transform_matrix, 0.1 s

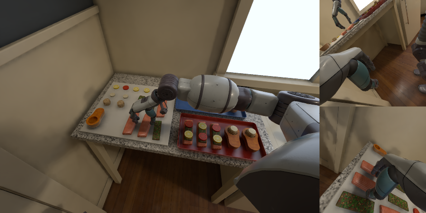R 561 -153 960, 0 -1 -100, 59 80 0, 59, tips 21 18 154, 30 97 155, 6 98 155. L 271 244 786, 5 -7 -100, -49 87 -8, 35, tips 22 -30 153, 30 -85 155, 6 -86 154. Base. Head -25 46. Camera 112 -34 1542, 63 -29 -72, -42 -91 0
right matrix: -0.805 0.593 0.005 0.561 0.593 0.805 -0.008 -0.153 -0.009 -0.003 -1.000 0.960; gripper: 0.059; thumb: 0.021 0.018 0.154; index: 0.030 0.097 0.155; middle: 0.006 0.098 0.155
left matrix: -0.868 -0.494 0.046 0.271 -0.496 0.866 -0.065 0.244 -0.007 -0.079 -0.997 0.786; gripper: 0.035; thumb: 0.022 -0.030 0.153; index: 0.030 -0.085 0.155; middle: 0.006 -0.086 0.154
base: 0.000 0.000 0.000
head: -0.434 0.804

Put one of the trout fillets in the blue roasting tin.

right matrix: -0.805 0.593 0.007 0.561 0.593 0.805 -0.008 -0.154 -0.011 -0.002 -1.000 0.942
left matrix: -0.868 -0.494 0.047 0.271 -0.496 0.866 -0.065 0.244 -0.008 -0.080 -0.997 0.786; index: 0.031 -0.086 0.154
head: -0.433 0.803
